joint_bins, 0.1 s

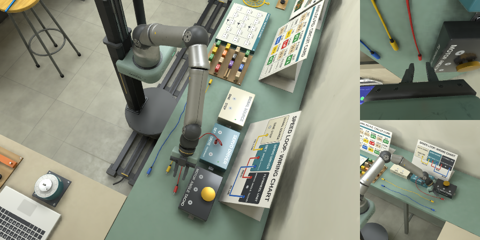R joints 12 53 -47 91 20 18 -147, 478 -527 67, 6 -64 -76, 100 9 0, 31. Torso joints 480. Camera 601 -794 1198, -19 41 -90, 91 42 0

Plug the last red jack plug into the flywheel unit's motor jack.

131 131 130 125 128 127 128 71 128
